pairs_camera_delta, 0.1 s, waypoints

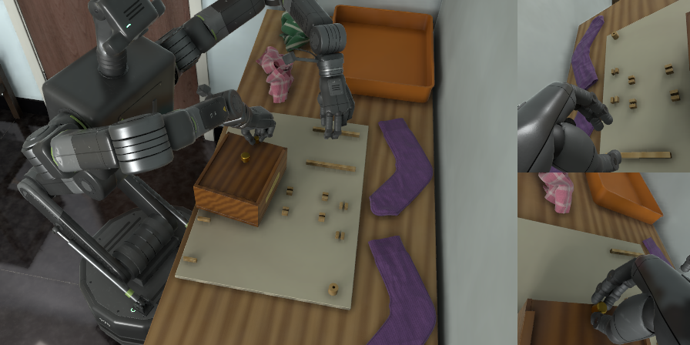R -9 -91 1375, 2 63 78, 73 -54 42, 8, tips 15 37 124, 24 59 126, 6 60 125, -10 43 56, -22 42 51. L 175 -114 1323, 0 66 75, -22 -73 65, 32, tips 15 -23 124, 24 -70 125, 7 -70 125, -10 -40 66, -21 -39 60. Camera 1074, 0 -66 -75

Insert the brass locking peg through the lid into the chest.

R: position x=-1 y=-1 z=-1 rotation rx=-0.2 ry=+0.2 rz=-0.1 grip=+5 thumb thumb_x=+0 thumb_y=-3 thumb_z=-1 index index_x=+0 index_y=+2 index_z=-1 middle middle_x=+0 middle_y=+3 middle_z=+0 ring ring_x=+0 ring_y=+0 ring_z=+0 little little_x=+1 little_y=-2 little_z=+1 | L: position x=+0 y=+0 z=-1 rotation rx=+0.0 ry=+0.1 rz=+0.4 grip=+1 thumb thumb_x=+0 thumb_y=+0 thumb_z=+0 index index_x=+0 index_y=-1 index_z=+0 middle middle_x=+0 middle_y=+0 middle_z=+0 ring ring_x=+0 ring_y=-1 ring_z=+0 little little_x=+0 little_y=+0 little_z=+0
